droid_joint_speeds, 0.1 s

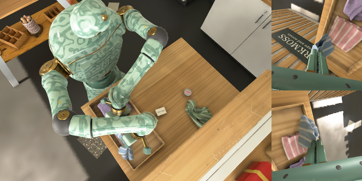R joints 130 20 -113 77 -132 134 7, 598 -217 218, -3 -49 -87, -11 -86 49, 2. L joints 134 -8 -108 87 -97 49 -96, 511 -207 205, 32 -49 -81, 12 87 -48, 2. Torso joints 179. Base. Camera 648 -203 1011, -25 24 -94, 71 71 -1

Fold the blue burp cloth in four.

[0.18, 0.13, 0.26, 0.17, 0.01, -0.15, 0.08, 0.99, 0.38, -0.13, -0.06, 0.01, -0.14, 0.24, 0.17, 0.99, 0.000, 0.000, 0.000, 0.00]
